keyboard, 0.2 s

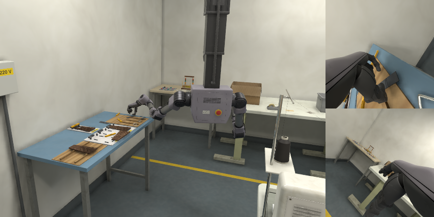R 682 642 2332, 2 88 47, 4 -47 88, 96, tips 15 -12 123, 26 105 124, 5 106 125, -16 106 122, -40 102 103. L -311 755 2365, -30 92 -26, 81 11 -57, 20, tips 15 -22 108, 23 -71 109, 5 -44 75, -11 -40 66, -27 -38 60. Base. Camera 773, 0 28 96, 100 -1 0

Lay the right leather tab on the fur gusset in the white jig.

L> d9 f10 k2 j2
